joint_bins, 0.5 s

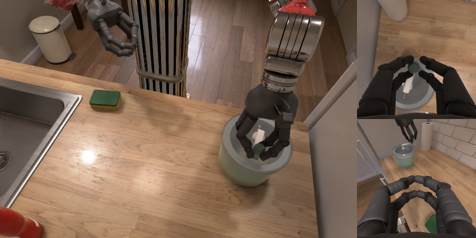R joints 21 22 -40 126 37 -61 89, 449 51 232, 47 75 -46, 85 -53 0, 0, tips 18 -8 143, 18 2 143, -18 5 142, -18 -5 142. L joints 47 39 -26 79 -139 90 -71, 645 414 191, 37 5 -93, 12 -99 0, 11, tips 18 14 146, 18 -13 147, -18 -14 147, -18 13 146. Torso joints 631. Camera 926 296 632, -57 -12 -81, -24 97 3

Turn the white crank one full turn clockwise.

128 128 128 128 128 128 128 9 128 108 139 128 154 147 128 154 146 128 102 147 126 128 127 133 127 130 132 20 128 128 128 128 129 127 128 128 128 128 128 128 128
